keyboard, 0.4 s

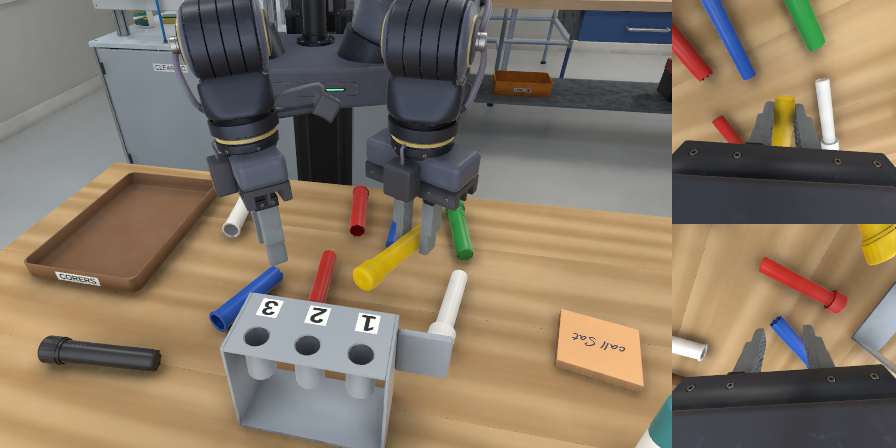R -82 324 424, 10 99 -9, 37 -12 -92, 42. L 86 327 432, 3 100 3, 75 0 -66, 21. Camera 389, -1 58 82, 100 2 0

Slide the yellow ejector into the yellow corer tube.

R> a7 f7 s6 k1 q27 j10 L> a3 f39 w5 i1 q5 x21
